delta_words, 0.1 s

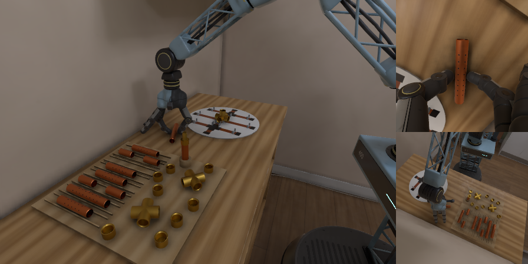R -98 413 799, -1 100 0, -100 -1 4, 24, tips 0 -27 175, 30 117 164, 0 19 176, -30 120 161. Base. Camera 437, 0 47 88, 100 -1 0

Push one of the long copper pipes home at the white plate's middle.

R right 0 tipaway 0 open 7t500499501i500508493m500507501r500505496 B500500500
